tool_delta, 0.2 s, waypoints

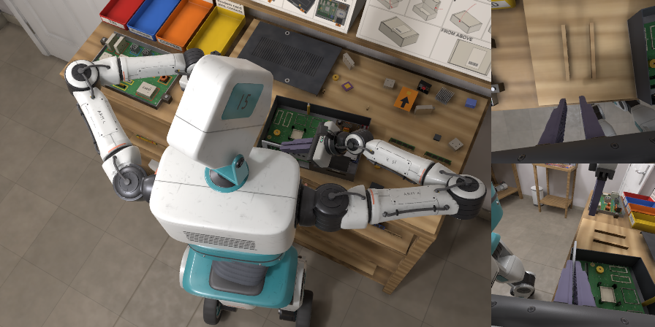R -10 1336 711, -77 58 28, 34 0 94, 4. L -249 1341 855, 0 100 -1, 91 0 -42, 26. Base. Camera 1448, -9 89 44, 100 10 0

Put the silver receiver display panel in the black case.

R499498501501499500497 L500500500
